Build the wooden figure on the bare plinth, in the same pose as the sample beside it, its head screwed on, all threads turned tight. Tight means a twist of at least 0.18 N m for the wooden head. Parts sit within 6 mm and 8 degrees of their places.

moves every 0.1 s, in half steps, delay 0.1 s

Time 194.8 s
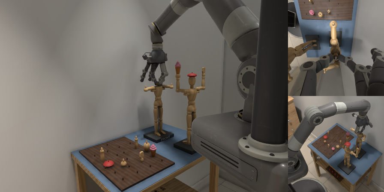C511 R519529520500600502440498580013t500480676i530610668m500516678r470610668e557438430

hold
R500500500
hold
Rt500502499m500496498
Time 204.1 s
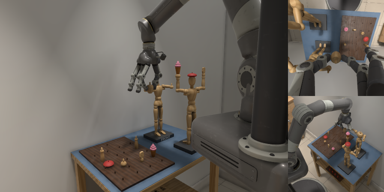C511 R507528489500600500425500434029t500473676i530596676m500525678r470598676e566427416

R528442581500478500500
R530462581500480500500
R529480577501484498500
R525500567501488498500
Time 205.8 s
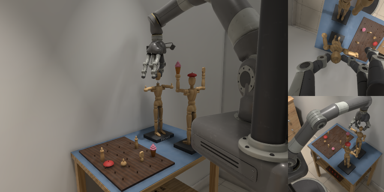C511 R519518520500600501445501416029t500473676i530596676m500525678r470598676e567439434

R501506498
R500506500
R499506502
R500506500
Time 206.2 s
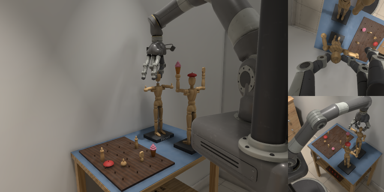C511 R519520520500600501445501416029t500473676i530596676m500525678r470598676e567439434

R500504500
R500502500
R500502500
R500502500
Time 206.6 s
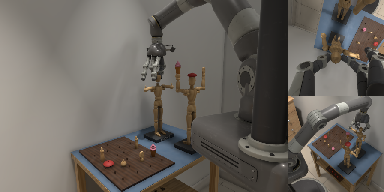C511 R519521520500600501445501416029t500473676i530596676m500525678r470598676e567439434

hold
hold
R502500501499516502500t500511497i500499500m500484495r500501499
R501500503497536501500t500510497m500485496
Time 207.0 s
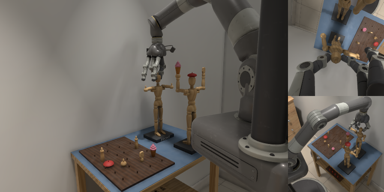C511 R519521520500600501444501417029t500473676i530596676m500525678r470598676e567439434

R501500503498564499500t500509497m500486496r500500499
R500500500500588500500m500487496r500498500
R500500500500598500500t500508498r500497501
R500500500500600500500r500497501
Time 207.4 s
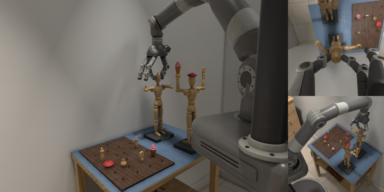C511 R519521520500600500409500458029t500473676i530595676m500525678r470597675e565439434

R499502502500600500500
R500500500500598500500
R500500500500598500500m500488496
R500502500500600500500
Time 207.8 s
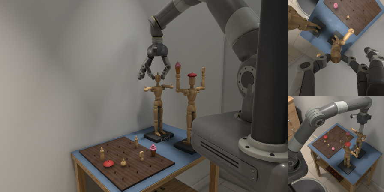C511 R519521520500600500405500532029t500473676i530595676m500525678r470595676e561438432

R500500500500600500500
R500500500500600500500
R500502500500600500500
R500502500500602500500
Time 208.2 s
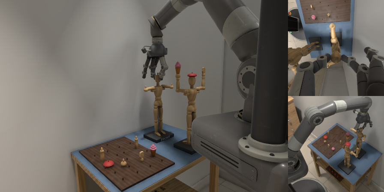C511 R519521520500600500454500589029t500473676i530595676m500525678r470594676e558438430

R499500502500604500500e489500496
R499500502500606500500
R500502500500606500500
R500502500500604500500
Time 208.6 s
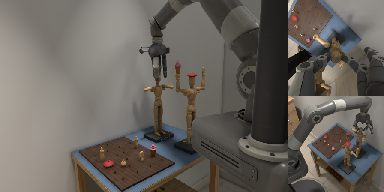C511 R519521520500600499531501595029t500472676i530595676m500525678r470594676e554438429

R500500500500604500500
R500502500500604500500
R499502502501604498500
R499500502501604498500
